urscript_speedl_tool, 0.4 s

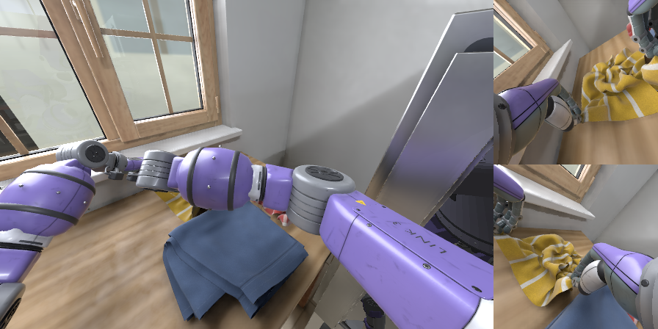R -152 357 389, 0 99 12, 27 -12 96, 0, tips 14 49 120, 19 57 125, 4 54 124, -13 51 122. L -329 364 458, -1 99 15, -39 13 -91, 0, tips 16 -44 122, 20 -59 125, 4 -55 124, -12 -52 121. Base. Head -9 32. Camera 1252, 0 52 85, 100 0 0

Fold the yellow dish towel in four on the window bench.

speedl(in_tool([0.006, 0.017, -0.119, -0.02, 0.00, 0.00]), a=5) # right
rq_move(255) # right
set_thumb([0.000, 0.000, 0.000]) # right
set_index([0.000, 0.000, 0.000]) # right
set_middle([0.000, 0.000, 0.000]) # right
set_ring([0.000, 0.000, 0.000]) # right
speedl(in_tool([-0.009, -0.018, -0.120, 0.02, -0.01, 0.00]), a=5) # left
rq_move(255) # left
set_thumb([0.000, 0.000, 0.000]) # left
set_index([0.000, 0.000, 0.000]) # left
set_middle([0.000, 0.000, 0.000]) # left
set_ring([0.000, 0.000, 0.000]) # left
set_base([0.000, 0.000, 0.000])
set_head([0.00, 0.00])
